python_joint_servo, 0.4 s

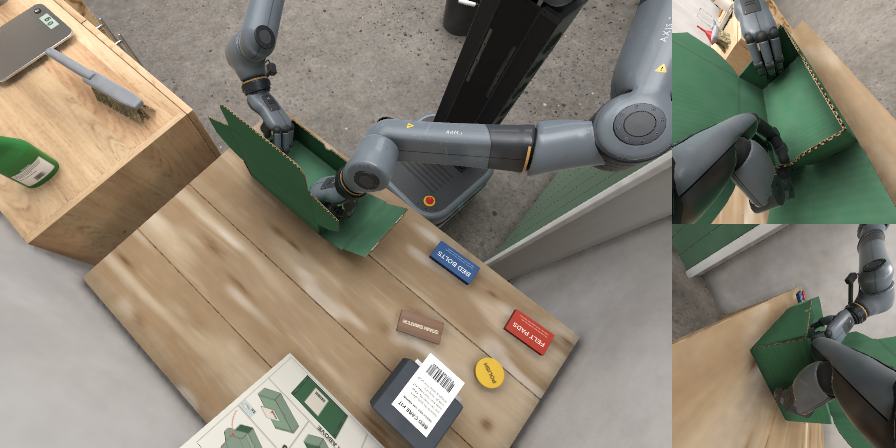R joints 43 51 -60 82 113 -35 -105, 619 -138 24, 53 20 -83, -22 97 9, 5, tips 17 40 122, 25 61 123, 6 61 124, -14 61 121. L joints 54 42 -74 88 56 -47 -7, 614 90 37, 13 29 -95, -43 88 21, 0, tips 16 -31 108, 24 -47 107, 6 -45 63, -14 -43 56. Torso joints 710. Base. Camera 783 318 754, -20 -27 -94, -76 65 -2
right.servo_j([0.743, 0.891, -1.039, 1.437, 1.970, -0.614, -1.834])
right.gripper.move(0.005)
right.move_thumb(0.017, 0.040, 0.122)
right.move_index(0.025, 0.061, 0.123)
right.move_middle(0.006, 0.061, 0.124)
right.move_ring(-0.014, 0.061, 0.121)
left.servo_j([0.943, 0.742, -1.293, 1.534, 0.984, -0.819, -0.127])
left.gripper.move(0.000)
left.move_thumb(0.016, -0.031, 0.108)
left.move_index(0.024, -0.047, 0.107)
left.move_middle(0.006, -0.045, 0.063)
left.move_ring(-0.014, -0.043, 0.056)
torso.move(0.710)
base.move(0.000, 0.000, 0.000)

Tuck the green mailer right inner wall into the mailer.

right.servo_j([0.723, 0.850, -1.029, 1.382, 1.975, -0.611, -1.899])
right.gripper.move(0.000)
right.move_thumb(0.018, 0.051, 0.118)
right.move_index(0.025, 0.058, 0.122)
right.move_middle(0.006, 0.058, 0.123)
right.move_ring(-0.014, 0.060, 0.121)
left.servo_j([0.951, 0.730, -1.295, 1.515, 0.998, -0.824, -0.137])
left.gripper.move(0.003)
left.move_thumb(0.017, -0.027, 0.107)
left.move_index(0.024, -0.050, 0.107)
left.move_ring(-0.013, -0.043, 0.057)
torso.move(0.709)
